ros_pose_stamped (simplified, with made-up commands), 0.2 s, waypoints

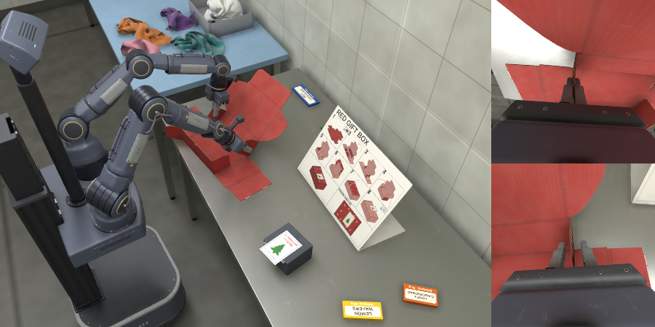R 614 -126 844, 63 6 -78, 9 -100 -1, 30. L 603 116 850, -21 -2 -98, 9 -100 0, 2. Base. Camera -4 -1283 2127, 32 61 -72, 87 -50 -3
right_pose: {position: {x: 0.6140, y: -0.1255, z: 0.8440}, orientation: {x: -0.941, y: -0.042, z: -0.334, w: 0.019}}
right_gripper: {position: 0.0301}
left_pose: {position: {x: 0.6025, y: 0.1156, z: 0.8497}, orientation: {x: 0.993, y: 0.046, z: -0.107, w: 0.003}}
left_gripper: {position: 0.0021}
base: {forward: 0.0000, left: 0.0000, turn_left: 0.000}

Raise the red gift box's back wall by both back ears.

right_pose: {position: {x: 0.5936, y: -0.1312, z: 0.8745}, orientation: {x: -0.954, y: -0.043, z: -0.295, w: 0.016}}
right_gripper: {position: 0.0261}
left_pose: {position: {x: 0.5953, y: 0.1151, z: 0.8491}, orientation: {x: 0.998, y: 0.046, z: -0.049, w: -0.001}}
left_gripper: {position: 0.0000}
base: {forward: 0.0001, left: 0.0000, turn_left: 0.000}
